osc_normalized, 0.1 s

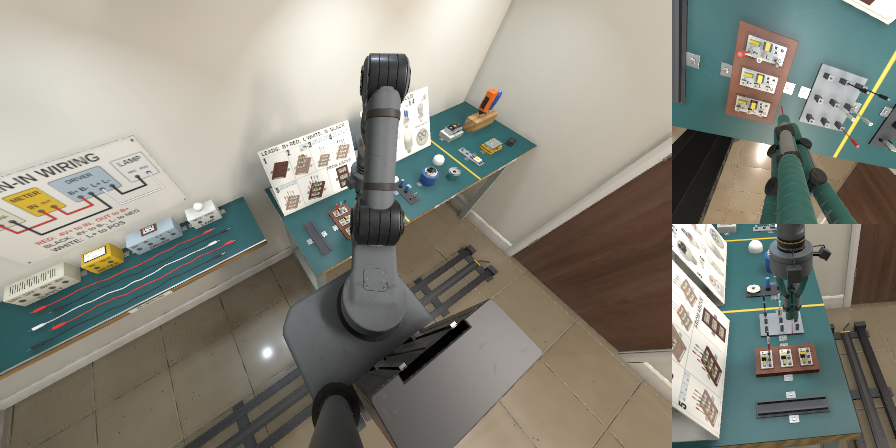R 427 -260 129, 0 0 -100, 86 -50 0, 4. Camera -2 132 892, 45 -28 -85, -54 -84 0

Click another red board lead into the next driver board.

[0.025, 0.122, -0.014, 0.000, 0.000, 0.000, 1.00]
